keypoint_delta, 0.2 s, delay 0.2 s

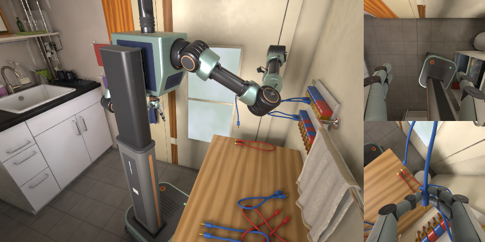R 464 397 970, 8 97 23, 82 -20 53, 9, tips 0 -12 143, 12 14 146, -12 15 146. L -215 685 1222, 0 100 0, 92 0 -40, 126, tips 0 75 145, 12 -74 147, -12 -74 147. Base. Camera 1523, -1 51 86, 100 2 0

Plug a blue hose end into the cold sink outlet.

R582484521527484550497478550t500530481i500474487m500472486 L500500500 B500500500
